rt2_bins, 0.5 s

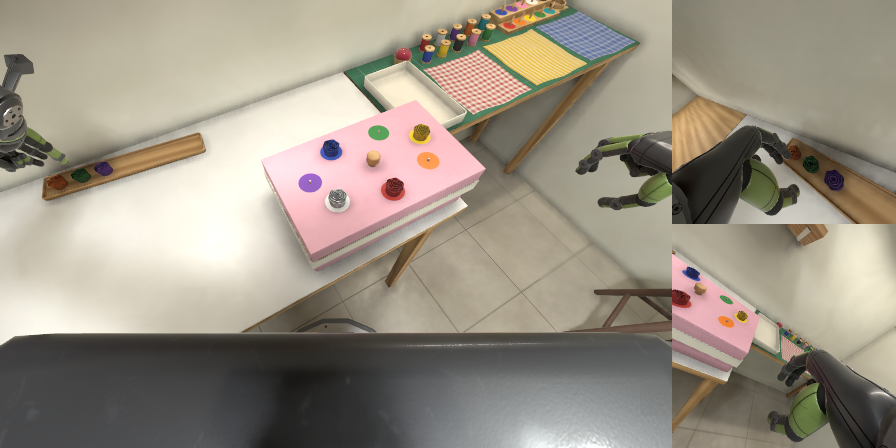R 342 -418 219, 26 1 -96, 93 25 26, 43, tips 15 18 124, 24 76 125, 6 76 125, -10 40 66, -21 39 59. L 487 624 115, 17 0 -99, -8 -100 -2, 36, tips 15 -21 124, 24 -72 125, 6 -73 125, -10 -40 67, -21 -39 59. Base. Head 0 62. Camera 85 0 566, 47 0 -88, 0 -100 0

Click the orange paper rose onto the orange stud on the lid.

0 128 128 128 128 128 128 140 128 128 128 128 128 128 128 128 128 128 128 128 128 128 128 131 172 108 127 127 150 158 128 128 128 128 128 128 128 128 128 128 128 128 128 128 128 128 128 128 128 128
